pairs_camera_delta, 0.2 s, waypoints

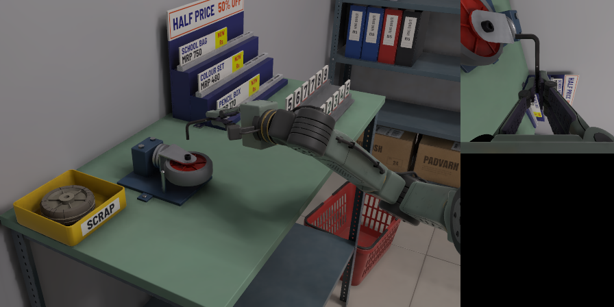R -23 -75 1017, -66 -16 73, -7 -96 -27, 5. Base. Camera 559, 0 -88 -48

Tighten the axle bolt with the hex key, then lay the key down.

position x=-1 y=-10 z=+33 rotation rx=-16.6 ry=+4.1 rz=-5.5 grip=-5 | base forward=+0 left=+0 turn_left=+0.0
